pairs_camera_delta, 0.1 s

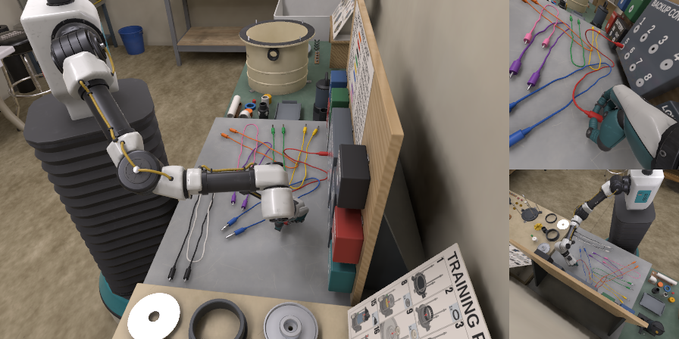R 83 156 1019, -7 71 70, 54 -56 63, 2, tips 17 34 106, 18 56 109, 7 46 62, -10 43 55, -22 42 51. Base. Camera 1583, -5 -77 -64

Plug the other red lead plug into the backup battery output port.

position x=+0 y=+15 z=+12 rotation rx=-0.3 ry=-1.3 rz=-1.1 grip=-2 thumb thumb_x=+2 thumb_y=+11 thumb_z=-5 index index_x=+3 index_y=-13 index_z=-8 middle middle_x=+0 middle_y=+0 middle_z=+0 ring ring_x=+0 ring_y=+0 ring_z=+0 little little_x=+1 little_y=-1 little_z=+0 | base forward=+0 left=+0 turn_left=+0.0
